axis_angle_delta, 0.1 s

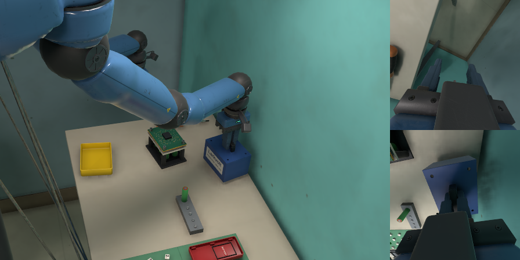R 630 -94 111, 0 0 -100, 99 -14 0, 14. L 561 349 59, 0 0 -100, 2 100 0, 55. Base. Camera -215 -873 1076, 52 58 -63, 79 -61 9

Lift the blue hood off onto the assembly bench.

right position: -0.1 0.0 -1.0; rotation: -0.15 -0.98 0.10 0.1; gripper: 0.0
left position: 0.0 0.0 0.0
base: 0.0 0.0 0.0
